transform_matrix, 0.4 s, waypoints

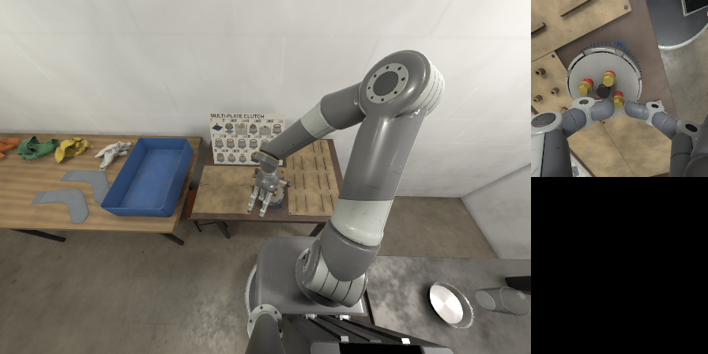R 420 156 110, 0 0 -100, -90 45 0, 12, tips 0 -19 158, 30 125 157, 0 17 160, -30 124 157. Camera 10 158 874, 55 1 -84, 3 -100 0
matrix: -0.445 -0.895 0.002 0.420 -0.895 0.445 0.002 0.156 -0.003 -0.001 -1.000 0.110; gripper: 0.012; thumb: 0.000 -0.019 0.158; index: 0.030 0.125 0.157; middle: 0.000 0.017 0.160; ring: -0.030 0.124 0.157

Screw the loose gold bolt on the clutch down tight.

matrix: -0.452 -0.892 0.003 0.420 -0.892 0.452 0.001 0.156 -0.002 -0.002 -1.000 0.110; gripper: 0.002; thumb: 0.000 -0.014 0.158; middle: 0.000 0.012 0.160; ring: -0.030 0.123 0.158
